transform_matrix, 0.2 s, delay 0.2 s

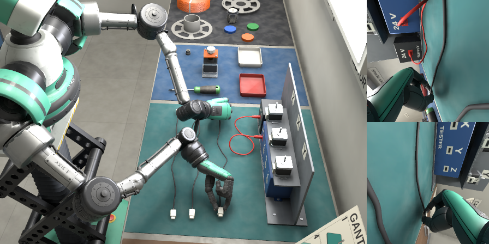R 553 -196 884, 6 -80 -59, 100 7 0, 2, tips 15 36 124, 16 60 125, 7 45 64, -10 41 57, -21 40 52. L 551 219 883, 2 81 -59, -100 2 -1, 1, tips 15 -35 123, 16 -59 125, 7 -44 65, -9 -41 57, -21 -40 52. Base. Camera 499 -865 1840, -6 73 -68, 100 7 0
right matrix: -0.038 0.998 0.058 0.553 0.589 0.069 -0.805 -0.196 -0.807 0.004 -0.590 0.884; gripper: 0.002; thumb: 0.015 0.036 0.124; index: 0.016 0.060 0.125; middle: 0.007 0.045 0.064; ring: -0.010 0.041 0.057; little: -0.021 0.040 0.052
left matrix: -0.005 -1.000 0.016 0.551 -0.588 0.015 0.808 0.219 -0.809 -0.005 -0.588 0.883; gripper: 0.001; thumb: 0.015 -0.035 0.123; index: 0.016 -0.059 0.125; middle: 0.007 -0.044 0.065; ring: -0.009 -0.041 0.057; little: -0.021 -0.040 0.052
base: 0.000 0.000 0.000

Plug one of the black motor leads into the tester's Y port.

right matrix: -0.178 0.952 0.250 0.483 0.565 0.306 -0.766 -0.183 -0.806 0.005 -0.592 0.924; gripper: 0.000; thumb: 0.020 0.069 0.107; index: 0.023 0.025 0.106; middle: 0.007 0.045 0.063; ring: -0.010 0.042 0.056; little: -0.021 0.041 0.051
left matrix: -0.132 -0.967 0.216 0.482 -0.580 0.252 0.774 0.207 -0.804 -0.023 -0.595 0.923; gripper: 0.000; thumb: 0.019 -0.067 0.108; index: 0.022 -0.028 0.108; middle: 0.007 -0.045 0.063; ring: -0.010 -0.042 0.056
